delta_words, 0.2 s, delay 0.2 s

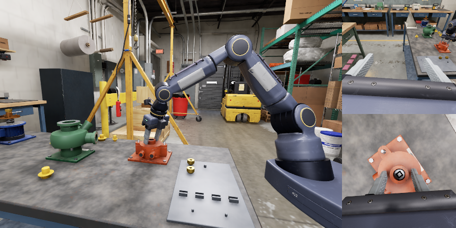R -82 232 681, -24 95 21, 66 0 75, 52. L 409 -56 60, -95 24 21, 23 7 97, 110. Base. Camera 1145, 0 17 99, 100 -2 0

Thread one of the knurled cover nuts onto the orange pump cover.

R right 3 up 14 near 1 ccw 2 L right 0 tipaway 0
